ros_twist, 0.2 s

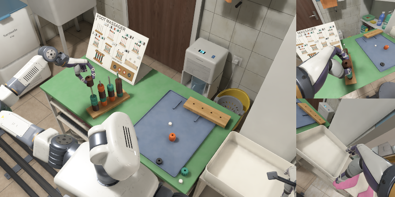R 355 -518 272, 0 0 -100, 100 0 0, 96, tips 15 -12 123, 21 106 124, 4 106 125, -13 107 122, -28 104 102. L 465 417 261, -10 -46 -88, -98 21 -1, 28, tips 15 -25 124, 23 -67 125, 6 -69 125, -10 -43 56, -22 -42 51. Base. Camera -203 -269 1186, 57 31 -76, 48 -88 0

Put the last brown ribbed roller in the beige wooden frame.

right_twist: {linear: {x: 0.000, y: 0.000, z: 0.000}, angular: {x: 0.00, y: 0.00, z: 0.00}}
right_gripper: {position: 0.096}
right_thumb: {thumb_x: 0.000, thumb_y: 0.000, thumb_z: 0.000}
right_index: {index_x: 0.000, index_y: 0.000, index_z: 0.000}
right_middle: {middle_x: 0.000, middle_y: 0.000, middle_z: 0.000}
right_ring: {ring_x: 0.000, ring_y: 0.000, ring_z: 0.000}
right_little: {little_x: 0.000, little_y: 0.000, little_z: 0.000}
left_twist: {linear: {x: -0.001, y: -0.004, z: -0.031}, angular: {x: 0.10, y: -0.03, z: 0.00}}
left_gripper: {position: 0.014}
left_thumb: {thumb_x: 0.000, thumb_y: 0.000, thumb_z: 0.000}
left_index: {index_x: 0.000, index_y: 0.000, index_z: 0.000}
left_middle: {middle_x: 0.000, middle_y: 0.000, middle_z: 0.000}
left_ring: {ring_x: 0.000, ring_y: 0.000, ring_z: 0.000}
left_little: {little_x: 0.000, little_y: 0.000, little_z: 0.000}
cmd_vel: {linear: {x: 0.000, y: 0.000}, angular: {z: 0.00}}
